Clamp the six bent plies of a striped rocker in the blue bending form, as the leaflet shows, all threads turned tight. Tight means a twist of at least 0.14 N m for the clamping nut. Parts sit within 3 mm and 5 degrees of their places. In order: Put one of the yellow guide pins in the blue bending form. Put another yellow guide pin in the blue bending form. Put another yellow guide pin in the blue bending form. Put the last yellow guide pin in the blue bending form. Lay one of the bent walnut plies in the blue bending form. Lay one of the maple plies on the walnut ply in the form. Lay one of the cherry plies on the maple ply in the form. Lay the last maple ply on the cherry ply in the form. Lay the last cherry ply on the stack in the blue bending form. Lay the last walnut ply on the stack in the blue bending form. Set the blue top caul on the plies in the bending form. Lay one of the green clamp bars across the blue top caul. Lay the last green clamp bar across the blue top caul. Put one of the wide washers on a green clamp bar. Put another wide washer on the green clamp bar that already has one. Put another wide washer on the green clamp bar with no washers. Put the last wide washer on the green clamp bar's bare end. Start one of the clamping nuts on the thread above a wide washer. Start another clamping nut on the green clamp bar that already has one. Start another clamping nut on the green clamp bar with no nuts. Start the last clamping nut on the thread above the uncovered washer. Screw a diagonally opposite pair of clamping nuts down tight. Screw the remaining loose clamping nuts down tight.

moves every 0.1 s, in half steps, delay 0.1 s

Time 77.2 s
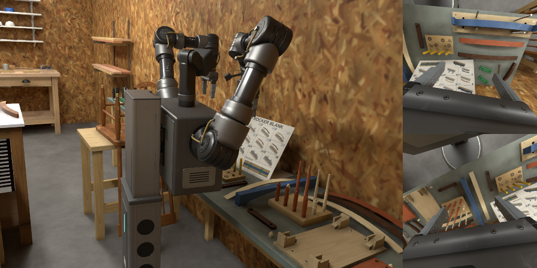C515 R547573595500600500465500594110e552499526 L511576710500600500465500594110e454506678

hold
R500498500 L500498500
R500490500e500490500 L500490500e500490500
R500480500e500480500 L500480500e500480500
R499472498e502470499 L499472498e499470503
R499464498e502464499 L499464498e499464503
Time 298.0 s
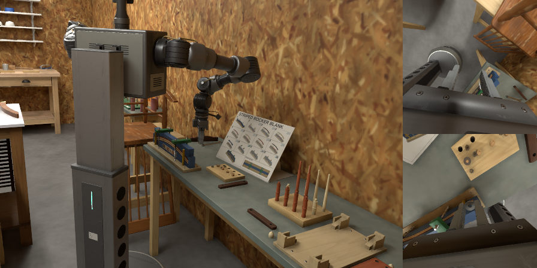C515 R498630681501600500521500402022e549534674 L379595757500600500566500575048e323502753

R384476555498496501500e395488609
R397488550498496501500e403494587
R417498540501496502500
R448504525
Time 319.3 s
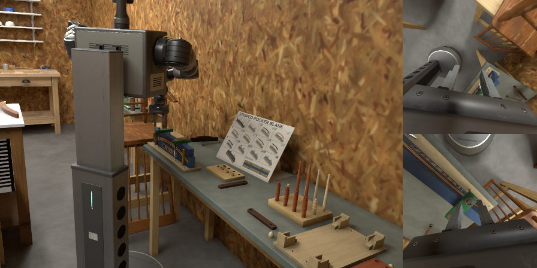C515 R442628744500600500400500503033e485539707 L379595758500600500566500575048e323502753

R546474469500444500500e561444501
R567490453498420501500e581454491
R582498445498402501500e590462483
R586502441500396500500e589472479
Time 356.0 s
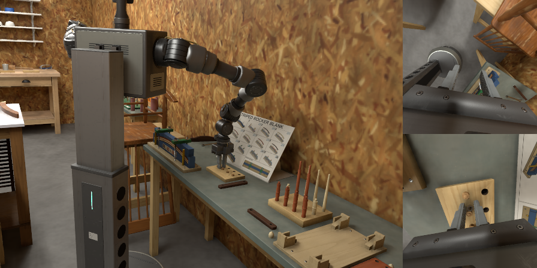C515 R532664674500600500582500557012e561548644 L379595757500600500566500575048e324501753

hold
hold
hold
R500484500
R500458500
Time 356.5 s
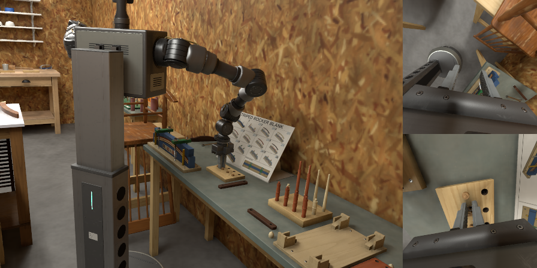C515 R532663674500600500582500557012e561547644 L379595757500600500566500575048e324501753

R491434504500492500500
R477426512498478501500
R456426524498460501500
R431430539500438500500
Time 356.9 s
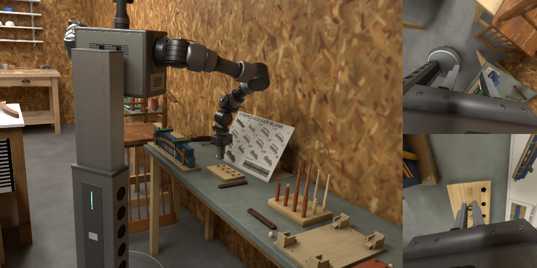C515 R527648677500600500572500569012e563539646 L379594757500600500566500575048e324501753

R417436546500424500500e471464587
R411438551497416499500
R408438555497412499500
R406442551500412500500
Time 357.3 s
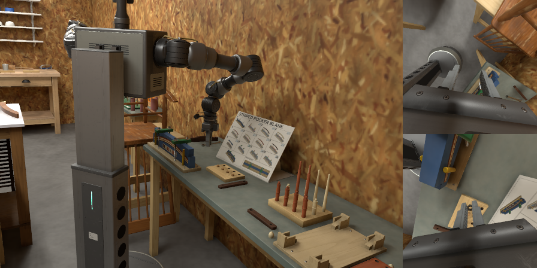C515 R509635687500600500521500598012e555531666 L379595757500600500566500575048e324501753

R404450552500412500500
R404460552500410500500
R414474550500420500500
R430490541500434500500e435486563
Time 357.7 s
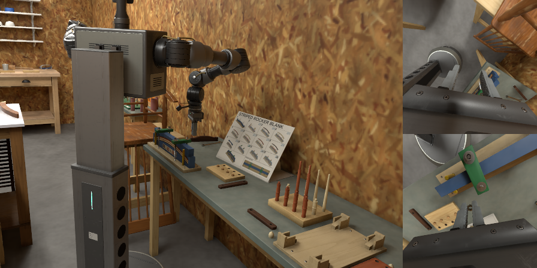C515 R490626698500600500458500591012e540526684 L379595757500600500566500575048e324501753

R454502525500458500500
R480502510501480502500
R496500501
hold
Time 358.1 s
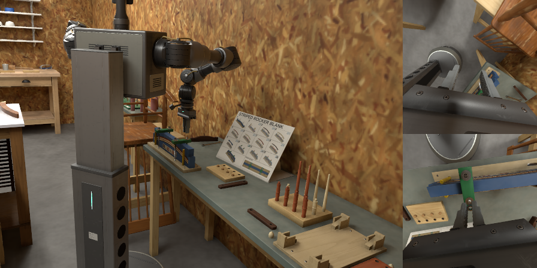C515 R484626702500600500441500581012e535525689 L379595757500600500566500575048e323502752

hold
R502510499499486498500
R502520499497470499500
R501524497498464501500
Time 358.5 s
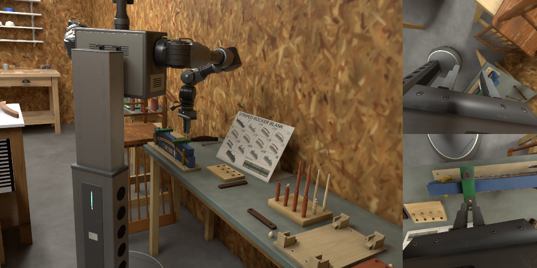C515 R484628701500600500433501574012e534526690 L379595757500600500566500575048e323502752

R503522497500466500500
R504514499502478499500
R502504499
hold
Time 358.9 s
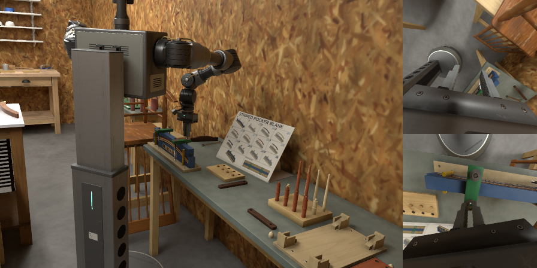C515 R485631701500600500422500562012e534528689 L379595757500600500566500575048e323502752

hold
hold
R500502500
R499506498498500501500
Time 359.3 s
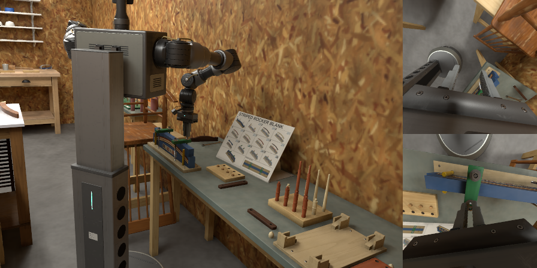C515 R484631701500600500422500563012e534528689 L379595757500600500566500575048e323502752

R497510499
R498512501
hold
hold
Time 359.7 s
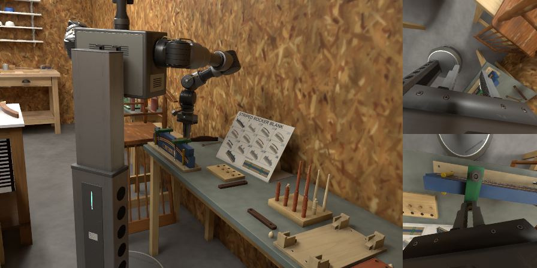C515 R484633701500600499422501562012e534530689 L379595757500600500566500575048e323502752

R498502501500548500500
R497502503500596500500
R498502505502618499500
R498502505502620499500
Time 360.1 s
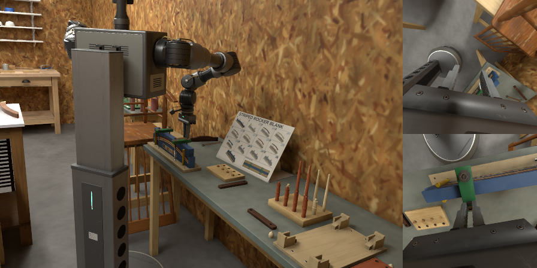C515 R484633702500600499466501594012e534532688 L379595757500600500566500575048e323502752

R500502504500620500500e500512496
R500502504500622500500
R501502504500620500500
R501502504500620500500
